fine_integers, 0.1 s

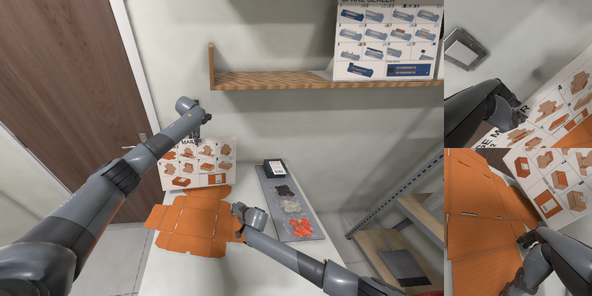R 535 -23 815, 8 -11 -99, 78 62 -1, 96, tips 18 -10 122, 29 104 124, 6 104 124, -18 104 121. L 751 232 1129, -20 -2 -98, -96 -21 20, 0, tips 17 -38 123, 24 -52 125, 6 -52 125, -13 -51 121. Base. Head 8 38. Camera 135 12 1586, 78 11 -62, 14 -99 0
53515,-2313,81521,13170,27199,-962,9600,1789,-971,12236,2888,10431,12407,560,10372,12438,-1773,10412,12078,75060,23172,112868,23243,-18771,-2149,0,1722,-3835,12322,2388,-5174,12522,560,-5169,12453,-1288,-5059,12109,0,0,0,1403,6638

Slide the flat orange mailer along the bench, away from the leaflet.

53410,-2358,81298,13128,27237,-1011,8114,1800,-631,12245,2888,10125,12509,560,10413,12468,-1788,10426,12074,75087,23182,112936,23241,-18768,-2164,0,2228,-7134,10624,2182,-3111,11513,560,-4673,12235,-1294,-4621,11918,-1,-1,-1,1401,6644
